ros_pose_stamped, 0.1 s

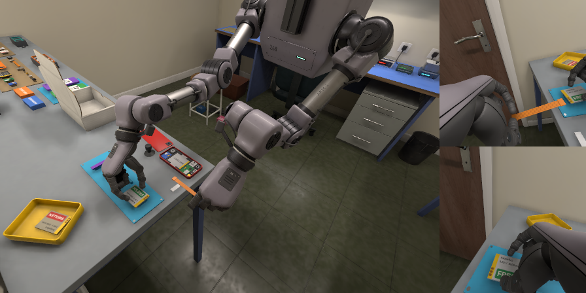R 721 32 38, -11 41 -90, 99 12 -6, 21, tips 15 22 124, 23 71 126, 5 43 74, -11 40 66, -27 38 60. L 612 195 91, 15 -34 -93, -91 -41 0, 1, tips 15 -35 109, 22 -56 109, 5 -46 62, -12 -43 56, -28 -41 51. Base. Camera 782 421 521, -52 -54 -67, -76 64 8
right_pose: {position: {x: 0.7209, y: 0.0316, z: 0.0382}, orientation: {x: -0.653, y: -0.726, z: -0.120, w: 0.182}}
right_gripper: {position: 0.0207}
right_thumb: {thumb_x: 0.0149, thumb_y: 0.0217, thumb_z: 0.1243}
right_index: {index_x: 0.0227, index_y: 0.0714, index_z: 0.1256}
right_middle: {middle_x: 0.0050, middle_y: 0.0435, middle_z: 0.0739}
right_ring: {ring_x: -0.0113, ring_y: 0.0399, ring_z: 0.0657}
right_little: {little_x: -0.0270, little_y: 0.0376, little_z: 0.0597}
left_pose: {position: {x: 0.6116, y: 0.1953, z: 0.0909}, orientation: {x: 0.825, y: -0.532, z: 0.159, w: 0.102}}
left_gripper: {position: 0.0009}
left_thumb: {thumb_x: 0.0155, thumb_y: -0.0350, thumb_z: 0.1086}
left_index: {index_x: 0.0217, index_y: -0.0561, index_z: 0.1093}
left_middle: {middle_x: 0.0050, middle_y: -0.0456, middle_z: 0.0622}
left_ring: {ring_x: -0.0118, ring_y: -0.0429, ring_z: 0.0557}
left_little: {little_x: -0.0279, little_y: -0.0407, little_z: 0.0508}
base: {forward: 0.0000, left: 0.0000, turn_left: 0.000}

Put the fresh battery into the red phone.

right_pose: {position: {x: 0.7218, y: 0.0301, z: 0.0297}, orientation: {x: -0.655, y: -0.724, z: -0.120, w: 0.182}}
right_gripper: {position: 0.0206}
right_thumb: {thumb_x: 0.0148, thumb_y: 0.0221, thumb_z: 0.1244}
right_index: {index_x: 0.0223, index_y: 0.0717, index_z: 0.1256}
right_middle: {middle_x: 0.0050, middle_y: 0.0433, middle_z: 0.0737}
right_ring: {ring_x: -0.0116, ring_y: 0.0394, ring_z: 0.0654}
right_little: {little_x: -0.0275, little_y: 0.0382, little_z: 0.0590}
left_pose: {position: {x: 0.6117, y: 0.1955, z: 0.0910}, orientation: {x: 0.825, y: -0.532, z: 0.159, w: 0.101}}
left_gripper: {position: 0.0003}
left_thumb: {thumb_x: 0.0164, thumb_y: -0.0408, thumb_z: 0.1058}
left_index: {index_x: 0.0217, index_y: -0.0518, index_z: 0.1070}
left_ring: {ring_x: -0.0119, ring_y: -0.0428, ring_z: 0.0558}
